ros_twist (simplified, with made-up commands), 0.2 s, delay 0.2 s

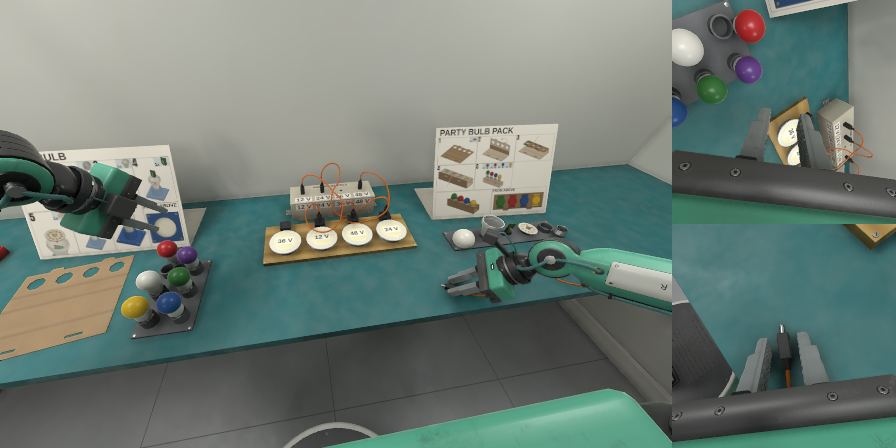R 427 -356 18, 29 55 -78, 88 -47 0, 28. L 553 292 219, 49 -24 -84, 72 -43 54, 28. Base. Camera 136 -13 540, 73 -11 -68, -15 -99 0

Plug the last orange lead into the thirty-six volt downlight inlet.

right_twist: {linear: {x: 0.000, y: 0.000, z: 0.000}, angular: {x: 0.00, y: 0.00, z: 0.00}}
right_gripper: {position: 0.000}
left_twist: {linear: {x: 0.000, y: 0.000, z: 0.000}, angular: {x: 0.00, y: 0.00, z: 0.00}}
left_gripper: {position: 0.028}
cmd_vel: {linear: {x: 0.000, y: 0.000}, angular: {z: 0.00}}
